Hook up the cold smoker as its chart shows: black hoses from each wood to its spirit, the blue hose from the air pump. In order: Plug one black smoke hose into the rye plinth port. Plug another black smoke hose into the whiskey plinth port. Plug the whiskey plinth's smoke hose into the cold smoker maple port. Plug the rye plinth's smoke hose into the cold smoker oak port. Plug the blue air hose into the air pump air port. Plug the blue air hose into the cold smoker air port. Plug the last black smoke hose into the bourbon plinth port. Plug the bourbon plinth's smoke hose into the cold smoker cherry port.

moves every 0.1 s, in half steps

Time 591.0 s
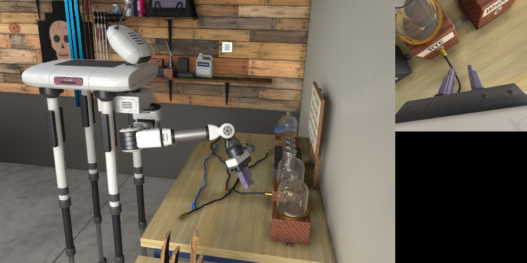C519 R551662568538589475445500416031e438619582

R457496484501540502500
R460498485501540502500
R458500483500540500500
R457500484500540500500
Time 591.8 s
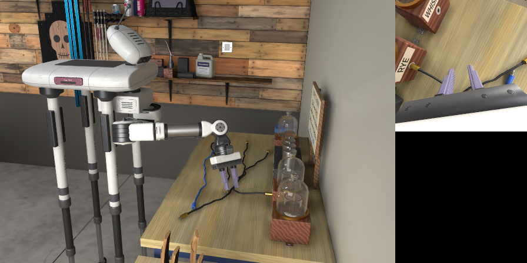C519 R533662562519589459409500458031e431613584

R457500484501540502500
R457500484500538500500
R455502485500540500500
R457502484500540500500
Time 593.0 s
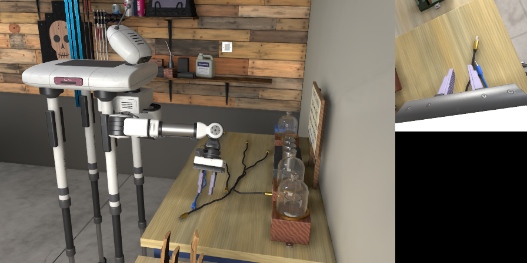C519 R507662553482589458408500539031e427607586

R458508486500538500500
R458510486500538500500
R454518484500536500500
R453524479500532500500
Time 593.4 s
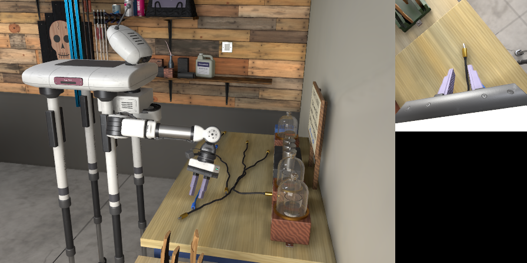C519 R499664550472589464421501561031e425608586

R462530481500520500500
R477530485
R490520493
hold
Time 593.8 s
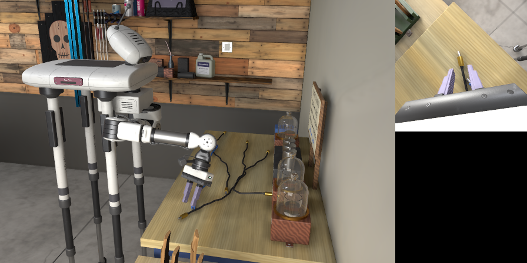C519 R493669547469589466427501568031e422611586

hold
hold
R495508493
R489520488
R484536482
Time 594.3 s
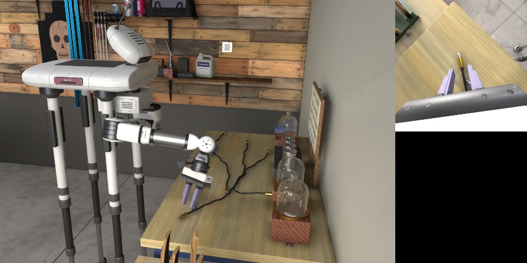C519 R492671546469589466427501568031e422611586

R486544483
R491542487
R494532492
R498518497
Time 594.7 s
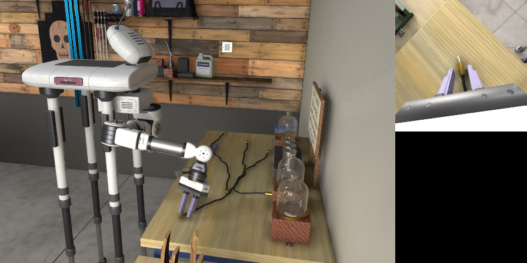C519 R490679543469589466427501568031e420615585

hold
R500504500500498500469
hold
hold
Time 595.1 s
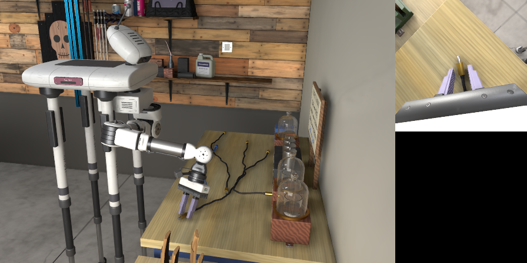C519 R490679543469589466426501567031e420615585

hold
hold
R500504497
hold
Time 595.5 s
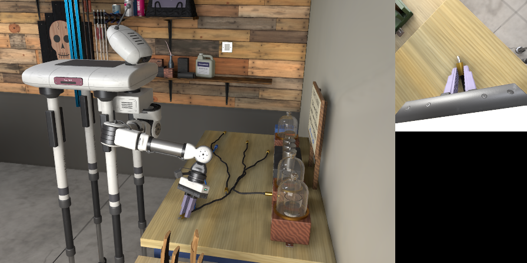C519 R490679543469589466426500567014e420615585

hold
hold
R500488500
R502472499
R511452495500490500500
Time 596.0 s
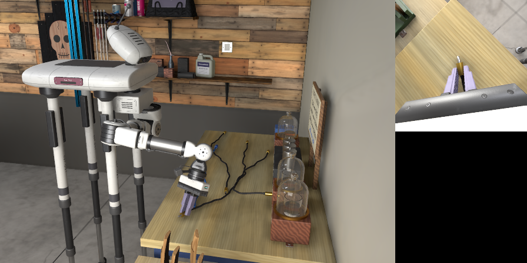C519 R490676543470589466426501567014e420614586

R519442492500480500500
R526450489500470500500
R529464489500464500500
R531476488500462500500
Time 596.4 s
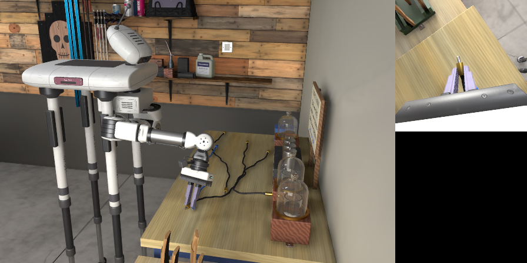C519 R495667541477589461413500550014e420610587

R533482488498460501500
R535488487498460501500
R538490488500460500500
R537494486500462500500
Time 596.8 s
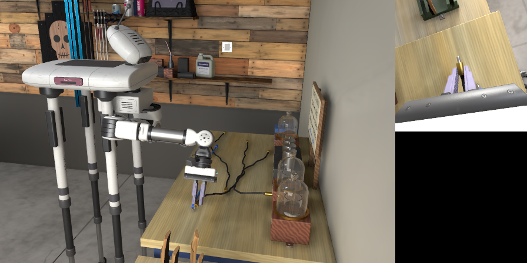C519 R502664538488589456403500525014e421610587

R540496486499462498500
R540498486499460498500
R538498488499460498500
R538500488500460500500
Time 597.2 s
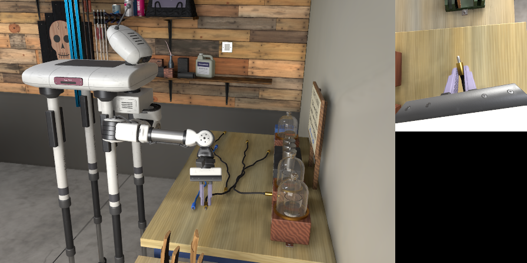C519 R510664535501589454400500498014e421612586

R539502489500460500500
R539502489500462500500
R536502489499462498500
R536502489499462498500
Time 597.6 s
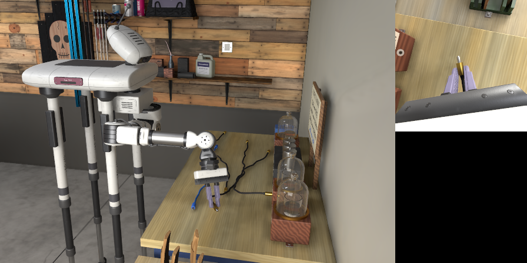C519 R518665533513589456404500471014e422614585

R538504488500460500500
R539502489498460501500
R537502490498460501500
R537502490499462498500
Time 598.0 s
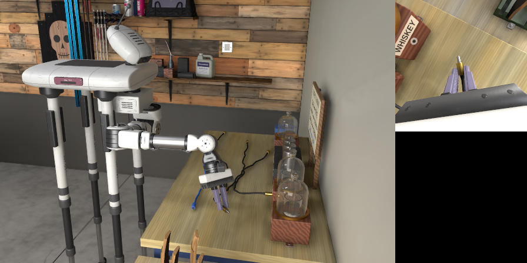C519 R525665531524589461416499446014e425618584

R536504489500462500500
R537504490500460500500
R537504493500460500500
R536504492499460498500
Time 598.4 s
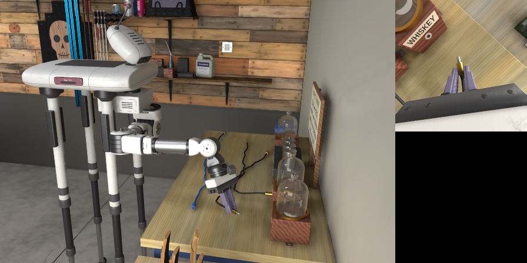C519 R533666530534589470433500426014e429622582

R537506493499460498500
R536508492498462501500
R535508494500462500500
R535508494500460500500
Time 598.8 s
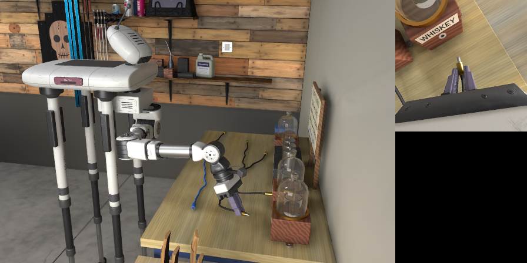C519 R540668528541589480456500410014e435627581

R537508493499460498500
R540512491498464501500
R543516491498470501500
R541516493498480501500
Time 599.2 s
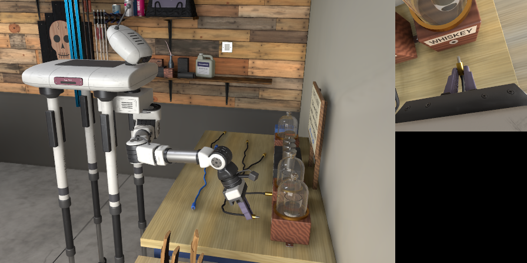C519 R548670527544589490478500402014e445630580

R534514493
R519508496
hold
hold
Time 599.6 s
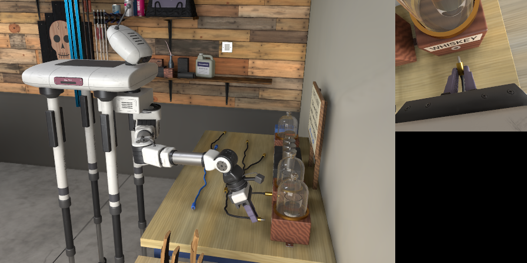C519 R552672526544589490480499402014e450632581

hold
R509500499
R518498497
R523498498
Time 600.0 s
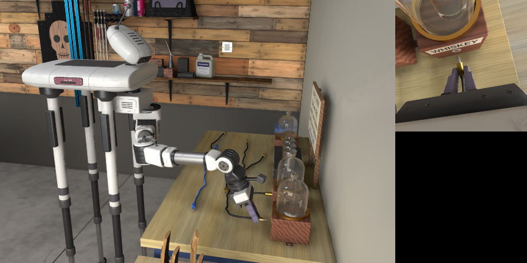C519 R554671526544589490480500402014e452631581

R522500496
R519500496
R518500497
R519500499
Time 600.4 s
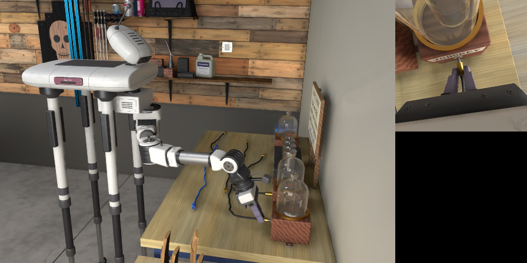C519 R558671525544589490479500402014e457631582

R523500498500498497500
R530500501499498496500
R537500503499498491500
R539500506499498491500
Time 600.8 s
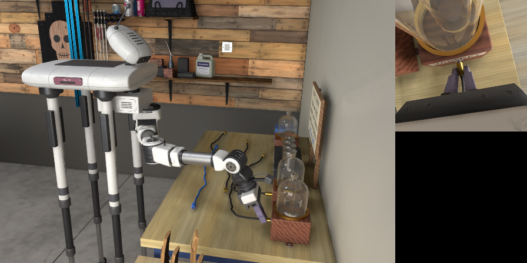C519 R560671525545589491480500402014e460631582

R546500506497496490500
R546500506497496490500
hold
hold
R520500503499498496500
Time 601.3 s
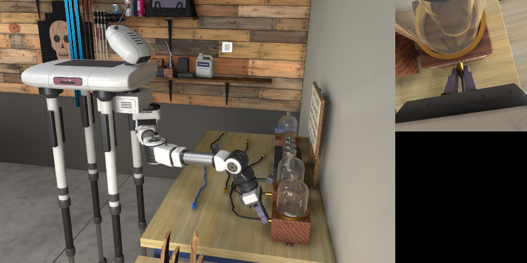C519 R561671524545589491480500402014e462631583

R504500499499500498500
R497500500500500500500
R494500499500500500500
R496500501
R496500501
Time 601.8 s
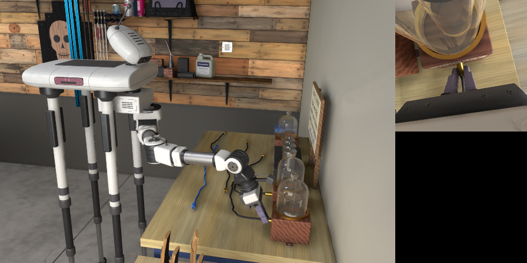C519 R561671524544589490480499402014e461631583

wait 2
R498500501500500500514
R501500502
R500500500502500499500
R500500500
hold
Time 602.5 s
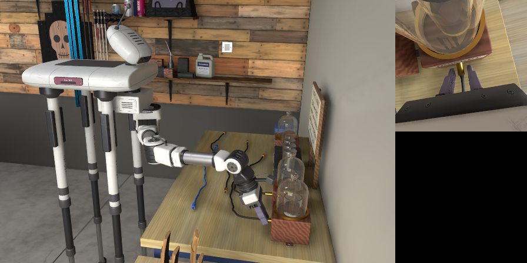C519 R561671524545589491480500402028e461631583

hold
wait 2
R490488503
R475474510
R461454531500498500500
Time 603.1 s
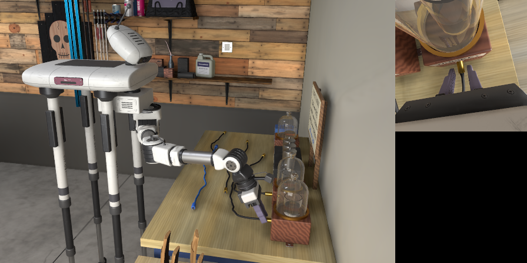C519 R559669525545589491480500402028e459630582

R457446553498494501496
R469452584498488501500
R485468606498480501500
R505486620500472503500
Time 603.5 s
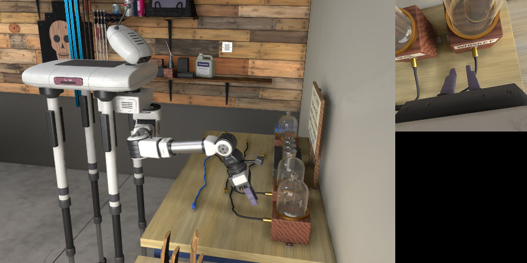C519 R553661540545589493487499401024e445626581

R514494623498468504500
R520498624497468502500
R521500625497468502500e502508499
R521500623497468502500e512506499
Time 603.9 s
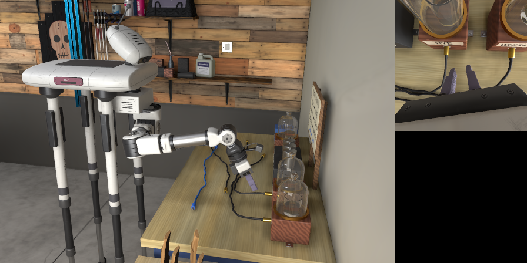C519 R555660564544590500508496400024e442625581

R521500623497466502500e517502500
R519500622498468501500e520498500
R519500622498468501500e526496501
R519500622498468501500
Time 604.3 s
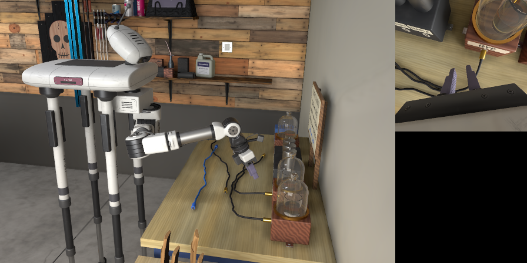C519 R559660588542591508530494405024e445625581

R520502624496466501500
R520500621496468501500
R520500621496468501500
R520500621497468500500
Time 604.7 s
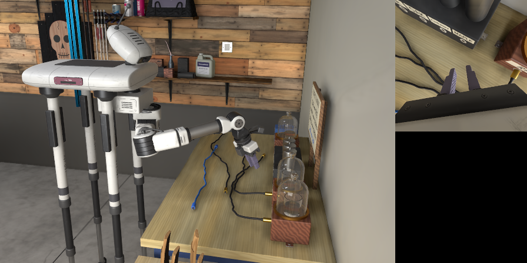C519 R563660613539591514551492414024e454624582

R519500622497468500500
R519500622497468500500
R519500622496468501500
R517500620497468500500
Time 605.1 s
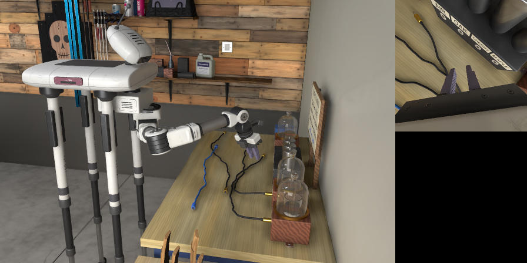C519 R567660637535592520568490428024e466622585

R517500620497468500500
R517500620497468500500
R520502621496468498500
R523506619496470498500
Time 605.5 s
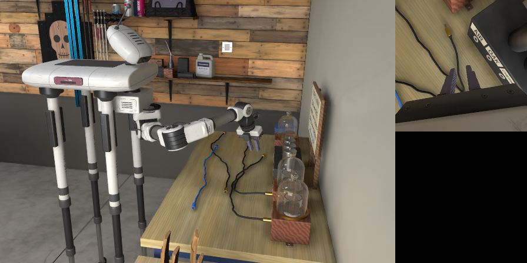C519 R570660661530592525582488445024e481620591

R530512614496472498500
R541522599499480498500
R548532577500488500500
R544536545
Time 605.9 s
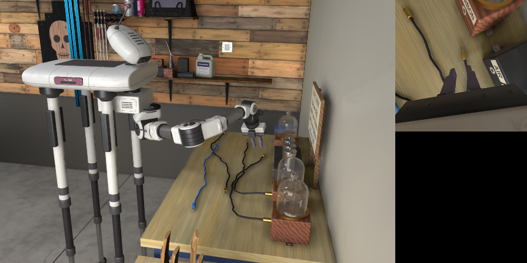C519 R578664681527592527590486458024e497621601

R534530520
R518516504
R507506500
hold
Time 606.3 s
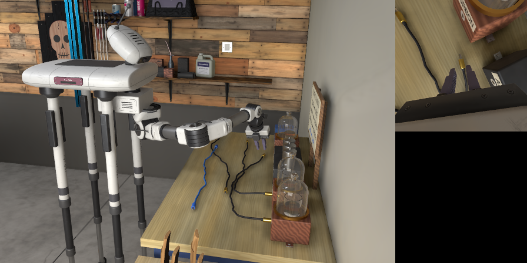C519 R582668684527592528590486458024e501623604

hold
hold
R503512500499498498500
R506526501499498496500
R508540504499498496500
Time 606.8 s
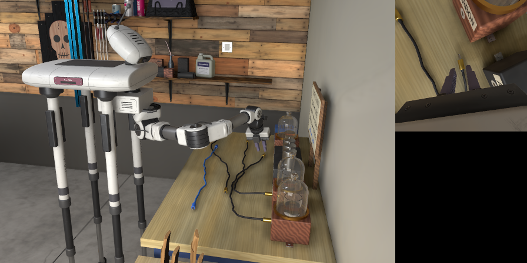C519 R583672684528592527590485459024e501624604

R511542505498498494500
R509540506
R507532507500500500500
R497518507502500506500
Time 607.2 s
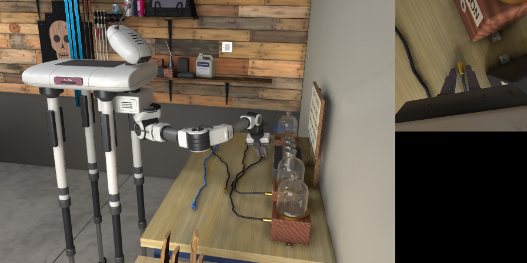C519 R585679685529592527590483460024e502628604

R489508508505500511500
R481504508508500514500
R481504508507500517500
R481504508506500515500
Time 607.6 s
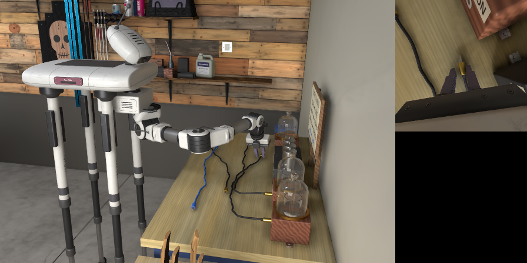C519 R581680686520593531591494459024e503629605

R483504507506500515500
R489504505
hold
R497502502
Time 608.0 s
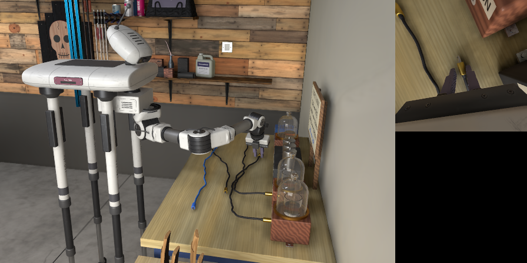C519 R580680687515593533591499459024e504630605

R497502502501500502476
hold
R500502500500500500500
hold
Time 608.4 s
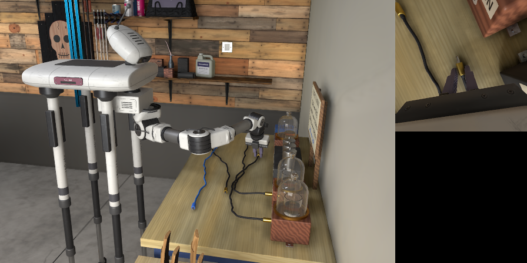C519 R579680687515593533591500459015e504630605

hold
hold
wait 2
R496488501
R490472500
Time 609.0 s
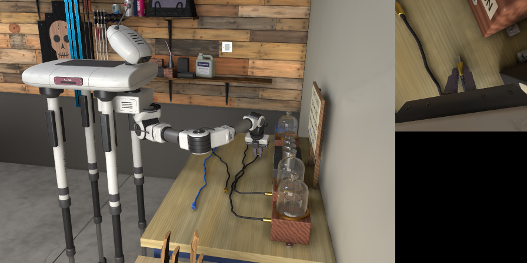C519 R579679687515593533591500459014e504630605

R480448492500506500500
R472434481500516500500
R470438465500526500500
R473454453501532502500
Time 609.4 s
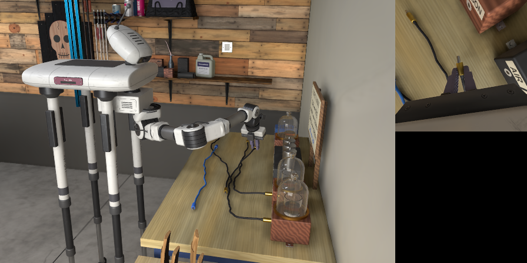C519 R573667683519593531585499448014e498623602

R480472441501536502500
R483482436500538500500
R487492433500540500500e448488468
R488498432500538500500
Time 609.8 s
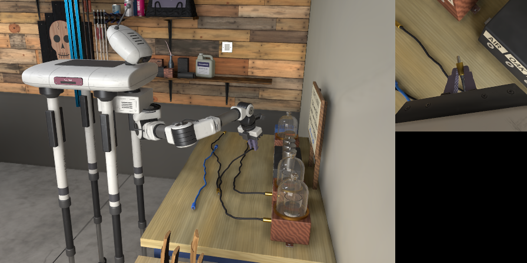C519 R570664670527593525569500427014e488619595

R489502429501538502500
R489502429498538501500
R487504430498538501500
R487504430498538501500
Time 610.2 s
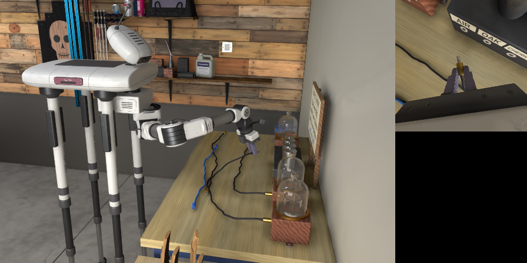C519 R568665656532593517547500412014e478617591

R489504429500538500500
R489504429500538500500
R487504430500538500500
R487504430500538500500
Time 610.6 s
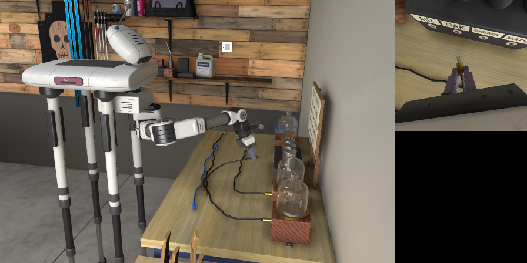C519 R566665642536593508522500403014e469615587

R489504429500538500500
R492506430501538502500
R496508429500538500500
R503512429500538500500
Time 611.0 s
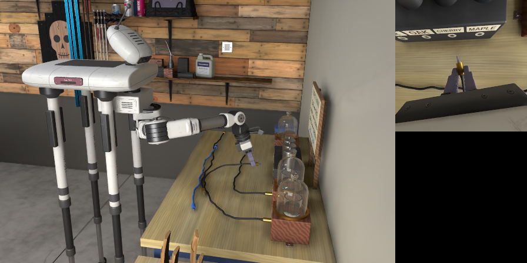C519 R564667628537593499496500400014e463613586

R516516432500534500500
R529522440500526500500
R534522461498514501500
R531518478498506501500
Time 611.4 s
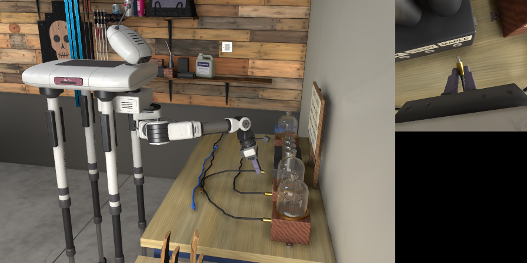C519 R570671617535593493481500402014e464614586

R519510492
R506504498
hold
hold
